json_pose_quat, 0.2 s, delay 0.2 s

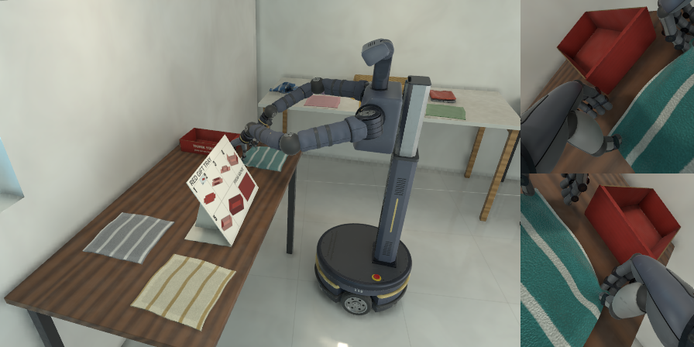R 685 -91 796, -3 -1 -100, 92 38 -3, 0, tips 16 44 121, 20 59 126, 4 55 124, -12 51 122, -27 53 109. L 705 100 816, 3 -1 -100, -93 36 -4, 43, tips 15 -18 124, 21 -76 126, 4 -76 125, -13 -76 122, -28 -78 110. Base. Camera 59 1694 1703, 27 -82 -50, -95 -31 -1
{"right": {"position": [0.685, -0.091, 0.796], "rotation": [0.010, -0.554, -0.832, 0.012], "gripper": 0.000, "thumb": [0.016, 0.044, 0.121], "index": [0.020, 0.059, 0.126], "middle": [0.004, 0.055, 0.124], "ring": [-0.012, 0.051, 0.122], "little": [-0.027, 0.053, 0.109]}, "left": {"position": [0.705, 0.100, 0.816], "rotation": [0.010, -0.567, 0.824, -0.014], "gripper": 0.043, "thumb": [0.015, -0.018, 0.124], "index": [0.021, -0.076, 0.126], "middle": [0.004, -0.076, 0.125], "ring": [-0.013, -0.076, 0.122], "little": [-0.028, -0.078, 0.110]}, "base": [0.000, 0.000, 0.000]}

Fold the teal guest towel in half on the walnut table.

{"right": {"position": [0.685, -0.092, 0.793], "rotation": [0.010, -0.555, -0.832, 0.013], "thumb": [0.018, 0.063, 0.112], "index": [0.019, 0.042, 0.119], "middle": [0.004, 0.050, 0.122], "little": [-0.027, 0.054, 0.109]}, "left": {"position": [0.695, 0.099, 0.808], "rotation": [0.004, -0.567, 0.824, -0.004], "gripper": 0.049, "thumb": [0.015, -0.015, 0.124], "index": [0.021, -0.079, 0.126], "middle": [0.004, -0.080, 0.125], "ring": [-0.013, -0.080, 0.122], "little": [-0.028, -0.081, 0.110]}}
